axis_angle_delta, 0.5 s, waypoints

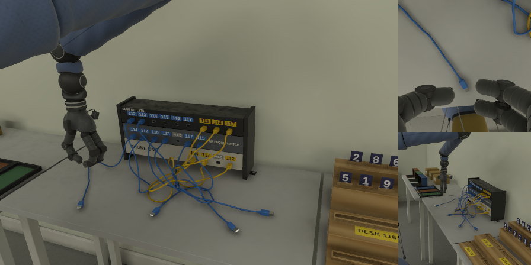R 580 -35 132, -9 -2 -100, -20 -98 4, 27, tips 0 -25 158, 15 24 160, -15 24 160. Base. Camera -197 -680 624, 87 29 -39, 30 -95 -4

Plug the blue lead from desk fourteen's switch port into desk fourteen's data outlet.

position: -3.2 0.8 -5.8; rotation: 0.03 -0.02 1.00 37.3; gripper: 2.7; thumb: 0.0 0.0 0.1; index: 0.0 0.0 0.0; middle: 0.0 0.1 0.1
base: 0.0 0.0 0.0
